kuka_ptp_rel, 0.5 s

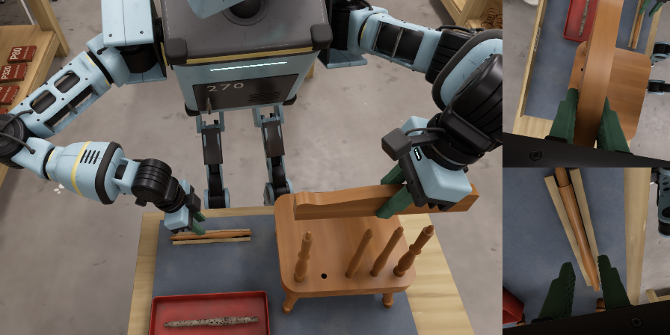R joints 99 58 -89 130 -106 63 -12, 384 -157 75, 3 37 -93, -99 10 0, 27. L joints 139 21 -74 56 110 -106 129, 602 135 444, -3 -34 -94, -100 9 0, 20. Torso joints 355. Base. Camera 872 -94 921, -60 8 -79, 15 99 -1

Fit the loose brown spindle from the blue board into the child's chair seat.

R: PTP_REL {A1 -2.52, A2 -0.21, A3 -0.85, A4 -1.82, A5 -2.04, A6 -2.33, A7 -1.87}
L: GRIP(0.3)
